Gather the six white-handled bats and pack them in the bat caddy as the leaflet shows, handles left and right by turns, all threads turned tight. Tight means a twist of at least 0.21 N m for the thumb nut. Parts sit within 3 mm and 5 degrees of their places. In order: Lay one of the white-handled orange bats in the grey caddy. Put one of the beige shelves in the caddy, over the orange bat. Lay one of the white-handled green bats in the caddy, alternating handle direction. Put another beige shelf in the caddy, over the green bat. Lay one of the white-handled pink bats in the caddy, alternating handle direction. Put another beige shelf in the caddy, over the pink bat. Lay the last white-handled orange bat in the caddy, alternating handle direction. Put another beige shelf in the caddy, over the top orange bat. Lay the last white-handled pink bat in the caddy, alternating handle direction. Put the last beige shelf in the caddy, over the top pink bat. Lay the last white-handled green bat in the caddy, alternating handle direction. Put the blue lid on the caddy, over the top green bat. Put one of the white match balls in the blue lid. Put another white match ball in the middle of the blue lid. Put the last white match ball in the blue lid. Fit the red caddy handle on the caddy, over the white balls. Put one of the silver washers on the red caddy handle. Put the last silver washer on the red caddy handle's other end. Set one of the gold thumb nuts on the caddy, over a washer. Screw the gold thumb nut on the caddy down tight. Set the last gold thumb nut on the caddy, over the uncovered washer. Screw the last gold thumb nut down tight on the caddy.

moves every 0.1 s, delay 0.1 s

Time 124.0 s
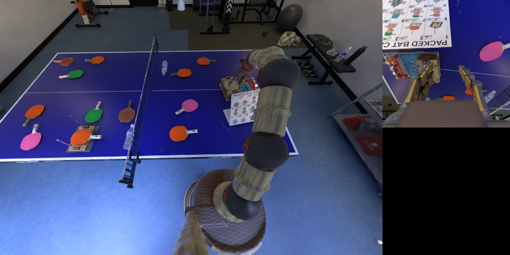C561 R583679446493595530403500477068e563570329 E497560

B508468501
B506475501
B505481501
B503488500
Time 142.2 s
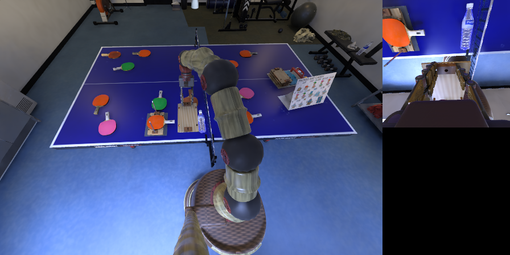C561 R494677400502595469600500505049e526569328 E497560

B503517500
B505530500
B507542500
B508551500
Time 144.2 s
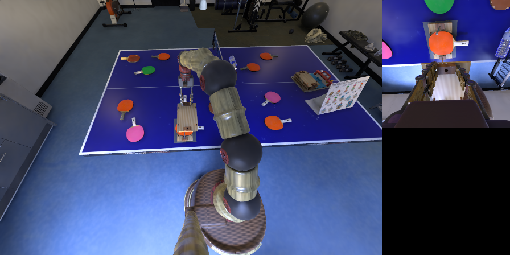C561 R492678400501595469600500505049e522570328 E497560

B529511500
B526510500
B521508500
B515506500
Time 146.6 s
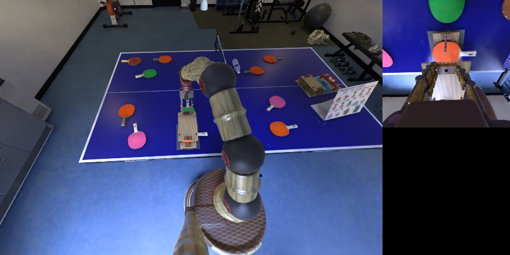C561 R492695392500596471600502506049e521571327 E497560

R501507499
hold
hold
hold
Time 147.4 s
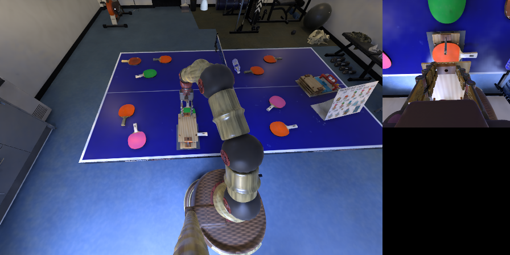C561 R492699393500596470600502506049e521573329 E497560

R500500512
R500501513
R500500511500500501500
R501501507
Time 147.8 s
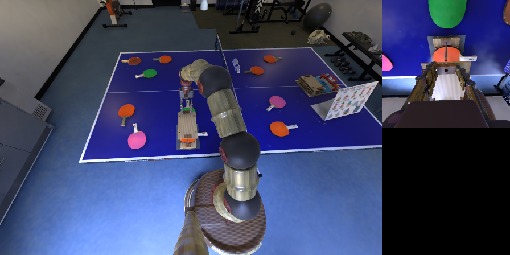C561 R491700398500595470600502506049e520577332 E497560

R501500503
R501500500
hold
hold
hold
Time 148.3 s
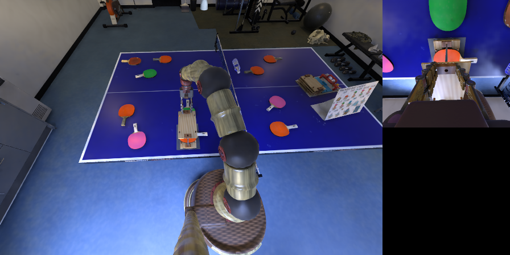C561 R491701399499596471600503506049e520579334 E497560

R502498499
R502500499
R501502499
R501503498
R501503498
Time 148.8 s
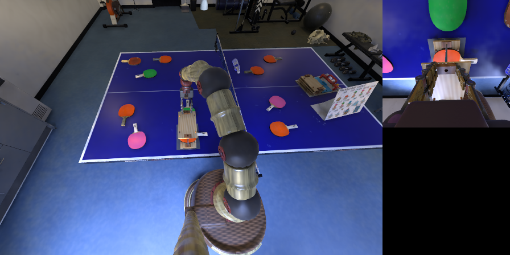C561 R491702400499596471600503506049e520579334 E497560

R501503499
R501503499
R502503499
R502503499
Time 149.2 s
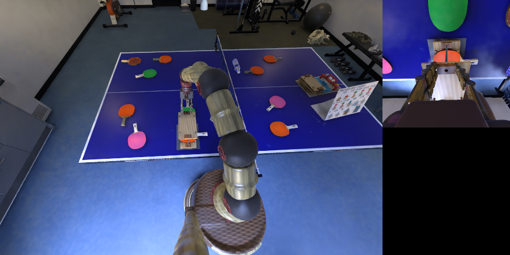C561 R491704400499596471600503506049e520581334 E497560

R501503499
R501502498
R501502498
hold
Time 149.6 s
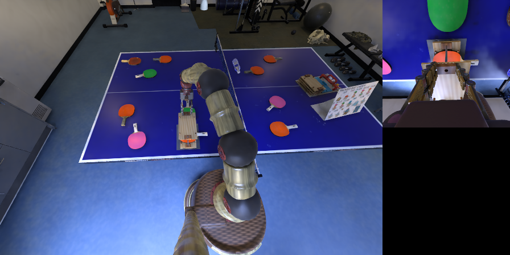C561 R491707399499596471600503506049e520582335 E497560

R501499499
hold
hold
R501501499500500499500
R501504499
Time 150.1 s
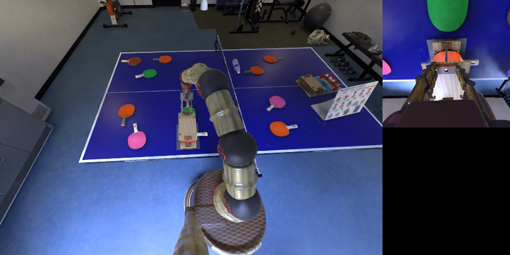C561 R491707400499595470600502506049e520582336 E497560

R501507499500500499500
R501508498501500499500
R500510498
R501512498
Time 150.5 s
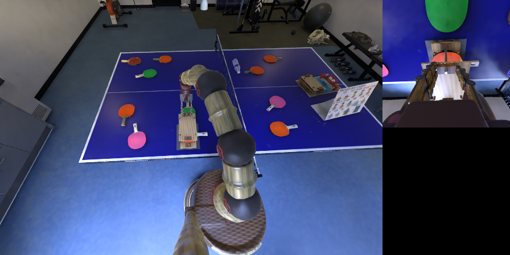C561 R491710399501595470600501506049e519584336 E497560

R501516498
R501515498
R501516498
R501515498
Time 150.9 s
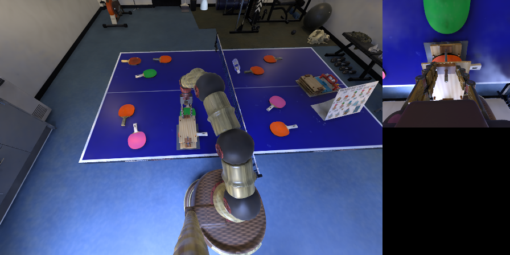C561 R491718399501596470600501506049e518588338 E497560

R501516498
R501516498
R501516498
R501515498
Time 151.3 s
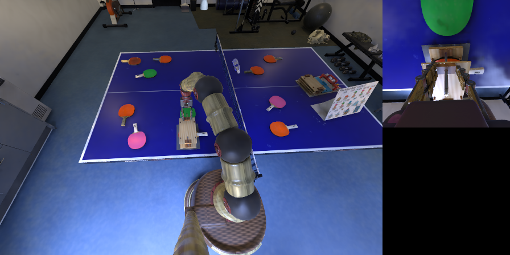C561 R491726399501596471600501506049e517593340 E497560

R501515498
R501515498
R501516499
R501516499
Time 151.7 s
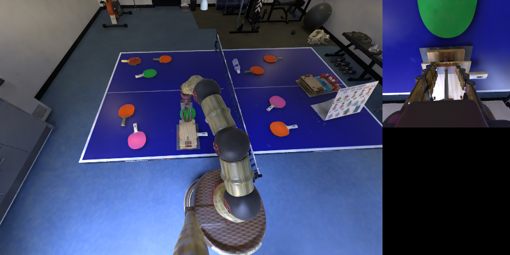C561 R491733399501596471600501506049e517598342 E497560

R501515499
R501514498
R501513499
R501510499
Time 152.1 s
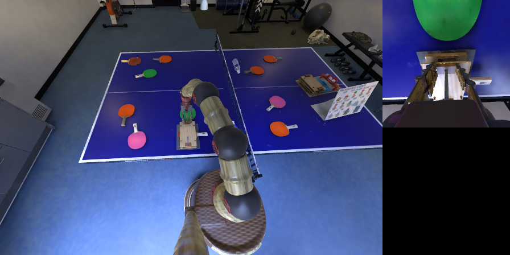C561 R491741399501596471600501506049e516603344 E497560

R501506499
R501504498
R501503499
R501502499
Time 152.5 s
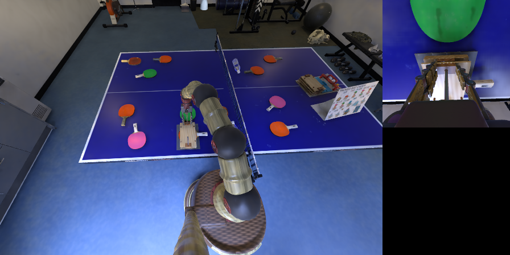C561 R491744399501595470600501506050e516607345 E497560

hold
R501499499
hold
hold
R501498499500500500500
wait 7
R501498499500500500515
hold
hold
hold
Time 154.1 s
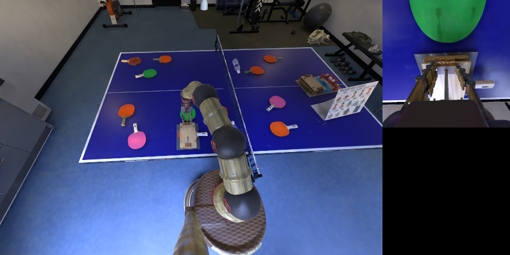C561 R491745399501595470600501506049e516607345 E497560

hold
hold
hold
hold
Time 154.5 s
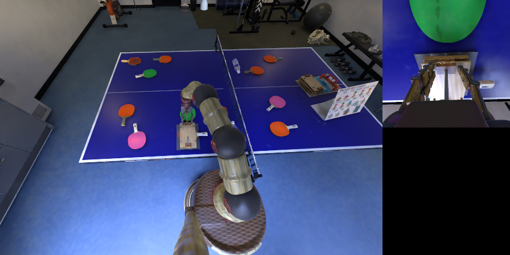C561 R491745399501595470600501506065e516607345 E497560

R501497499
R501493500501500500500
R501487502
R501479504
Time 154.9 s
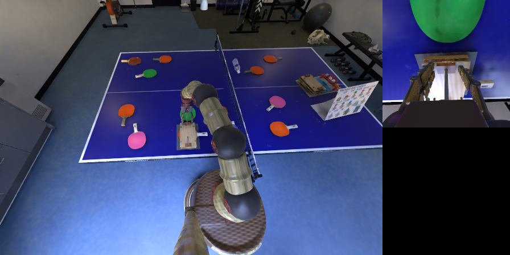C561 R491743399501595470600500506065e516607345 E497560

R501472504
R501465502
R501458500
R501451500
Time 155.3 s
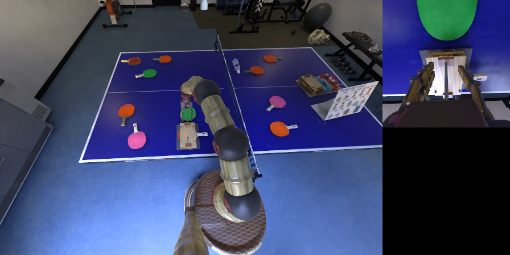C561 R491731401501596471600500506065e517600343 E497560

R501447499
R501446499
R501447499
R502447500
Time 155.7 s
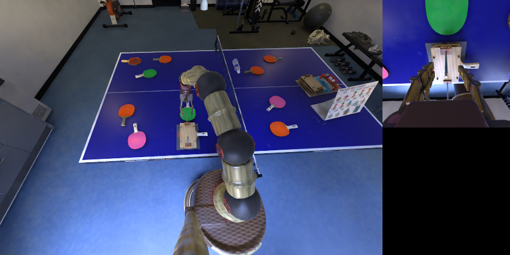C561 R491709401501596471600501506065e518586338 E497560

R503447503501500500492
R509451508503501500500
R516457515505501500500
R524468524508501500500
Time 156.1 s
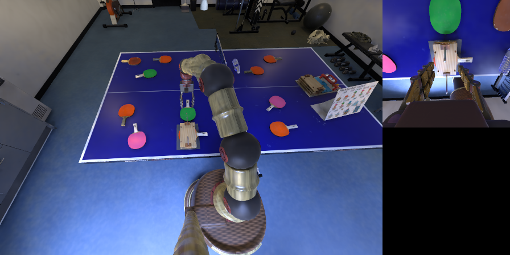C561 R494688404501597474600500505062e521575332 E497560

R529478531510501500500
R533487535512501500500
R532491536513501500500
R529494531512502500500
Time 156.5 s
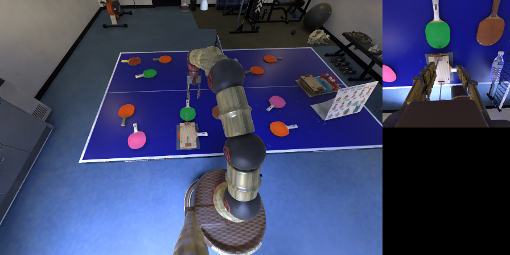C561 R506680419500599490600500503057e528570330 E497560

R523495524510501500500
R516496516507501500500
R510497510504501500500
R505497504503500500500
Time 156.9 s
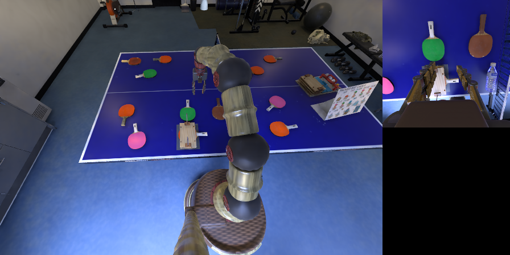C561 R514679428499600501600501501057e532569330 E497560

R502498500
hold
hold
hold
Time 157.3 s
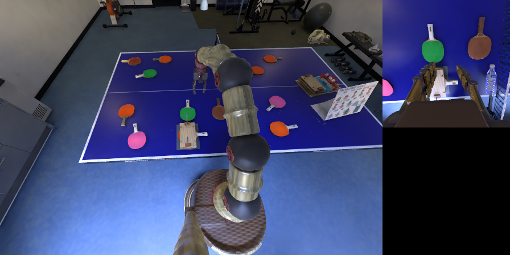C561 R515679429500600503600500502057e533569330 E497560

B504504500
B511510500
B519517500
B524522500
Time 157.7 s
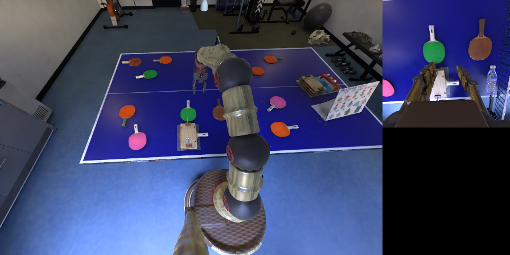C560 R514678430499600504600501502057e532569331 E497560

B528525500
R500498498 B529527500
B529527500
R502496496500500500500 B527524500
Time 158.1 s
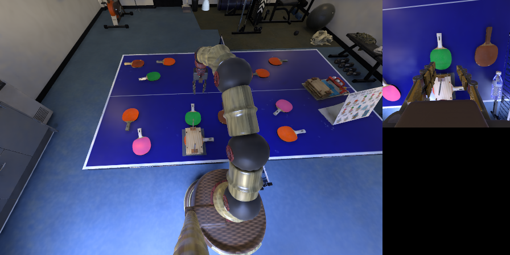C561 R514679429500600503600500502057e534569328 E497560

B522520500
B515515500
B508508500
R503497497
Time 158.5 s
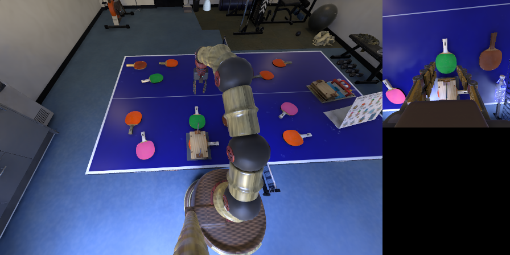C561 R515679428500600503600500502057e535568328 E497560

hold
hold
hold
R499501501
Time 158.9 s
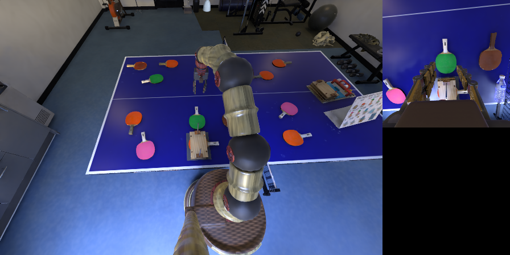C561 R515678429500600503600500502057e532569330 E497560

R500505501
R501511502
R501524506
R501535510
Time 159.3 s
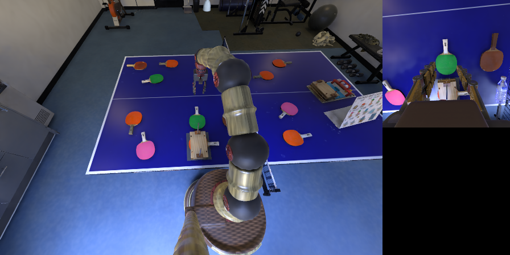C561 R515683430500600503600500502057e533571331 E497560

R500545511
R499550512
R499552509
R499551507
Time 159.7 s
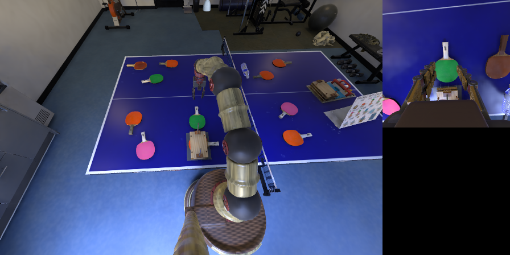C561 R514704435500600502600500501057e531583340 E497560

R500551505501499500500
R501552504
R501553502501500500500
R501552501
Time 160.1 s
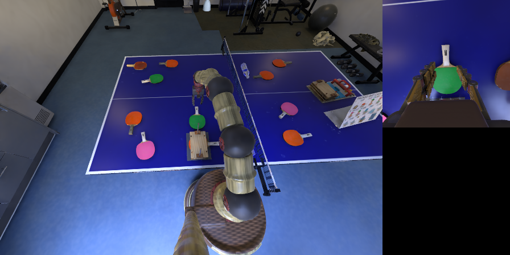C561 R514727438500600502600500502057e530599347 E497560

R500548499
R501542498
R501529499
R501518499
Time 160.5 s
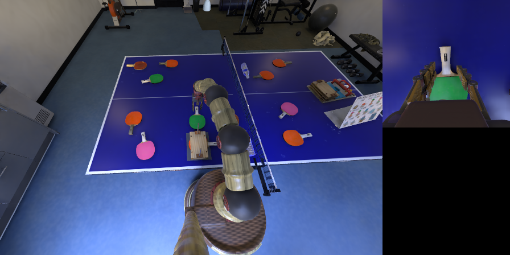C561 R514747438500600502600500502057e529614351 E497560

R501506499
hold
hold
hold
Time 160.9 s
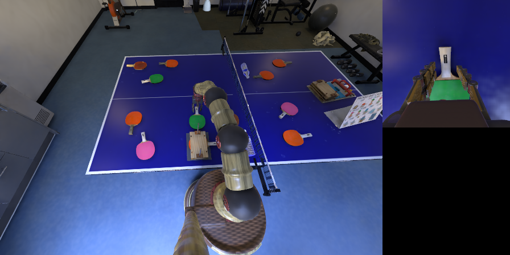C561 R514751438500600503600500502057e529618352 E497560

R500499499
R500500499
R501501498
R501502498
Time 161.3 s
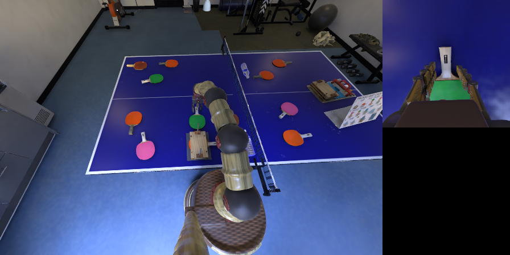C561 R514751438500600503600500502057e529618352 E497560

R501503498
R500503498
R500503498
R501503499
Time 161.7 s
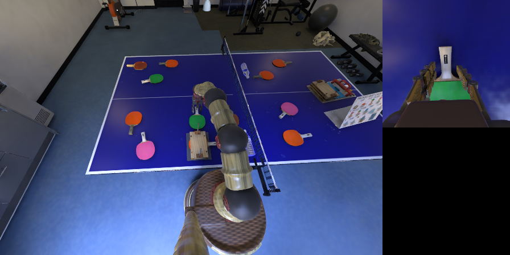C561 R513753438500600503600500502057e529619352 E497560

R501504499
R501504499
R501504498
R501503499
